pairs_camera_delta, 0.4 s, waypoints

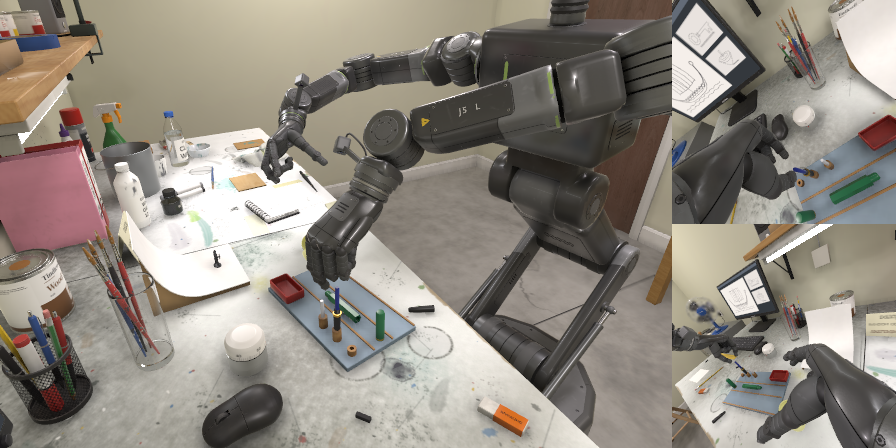R -78 -120 892, 54 75 -38, -80 31 -51, 96, tips 18 -11 123, 24 106 124, 6 107 125, -10 40 69, -23 38 62. L -3 81 631, 4 88 48, 81 -31 50, 10, tips 15 -29 124, 15 -64 126, 7 -44 75, -10 -40 66, -21 -39 60. Base. Camera 511, -4 -88 -48

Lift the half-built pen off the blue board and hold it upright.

R: position x=+0 y=+0 z=+0 rotation rx=-0.1 ry=+0.0 rz=+0.0 thumb thumb_x=-2 thumb_y=-1 thumb_z=-1 index index_x=+0 index_y=+0 index_z=+0 middle middle_x=+0 middle_y=+0 middle_z=+0 ring ring_x=+0 ring_y=+0 ring_z=-3 little little_x=+2 little_y=+1 little_z=-2 | L: position x=+2 y=+10 z=+6 grip=-1 thumb thumb_x=+0 thumb_y=-1 thumb_z=+0 index index_x=+0 index_y=-1 index_z=+0 middle middle_x=+0 middle_y=+0 middle_z=-1 ring ring_x=+0 ring_y=+0 ring_z=+0 little little_x=+0 little_y=+0 little_z=+0 | base forward=+0 left=+0 turn_left=+0.0
